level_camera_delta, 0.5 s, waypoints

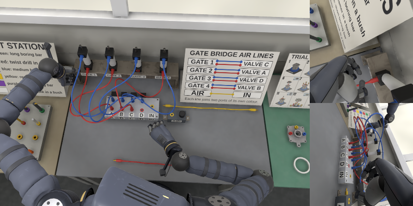R 22 1075 345, 11 72 69, -84 -30 45, 6, tips 18 32 107, 18 63 108, 7 43 74, -10 40 66, -21 39 60. L -368 1031 604, 65 65 39, 70 -71 3, 6, tips 17 -32 107, 18 -63 108, 6 -43 74, -10 -40 66, -21 -39 60. Base. Camera 1191, 0 92 40, 100 0 0

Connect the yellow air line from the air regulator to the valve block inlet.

R689499517462539541500t500499500i500500500m500500500r500500500l500500500 L485454485500500500499t500500500i500500500m500500500l500500500
